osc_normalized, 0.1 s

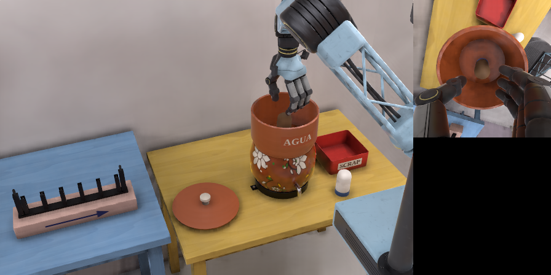R 675 145 355, 0 0 -100, -93 -37 0, 66, tips 0 -46 176, 30 43 178, 0 44 178, -30 43 178. Camera -663 785 1286, 78 -21 -59, -29 -96 -5

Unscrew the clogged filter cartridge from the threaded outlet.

[-0.001, 0.001, -0.058, 0.000, 0.000, 0.000, 0.13, 0.000, 0.000, 0.000, 0.000, 0.000, 0.000, 0.000, 0.000, 0.000, 0.000, 0.000, 0.000]
